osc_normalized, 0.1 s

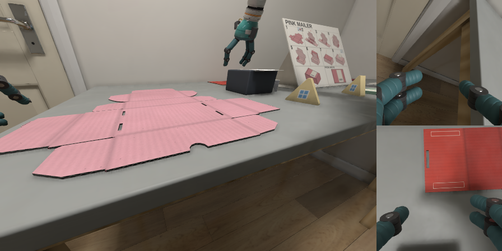R 504 -623 904, 38 -18 -91, -34 -94 4, 75, tips 0 -46 146, 12 46 147, -12 46 147. L 619 75 800, 54 -55 -63, -18 -81 55, 45, tips 0 33 146, 12 -29 147, -12 -29 146. Base. Head -40 25. Camera 159 -59 884, 69 -58 -42, -65 -76 0

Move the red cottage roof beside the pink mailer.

[0.052, -0.139, -0.029, -0.019, -0.043, 0.001, -0.19, 0.000, 0.000, 0.000, 0.000, 0.000, 0.000, 0.000, 0.000, 0.000, 0.101, -0.052, 0.026, -0.172, 0.038, 0.102, 0.46, 0.000, -0.021, 0.000, 0.000, 0.000, 0.000, 0.000, 0.000, 0.000, 0.000, 0.000, 0.000, 0.000, 0.000]
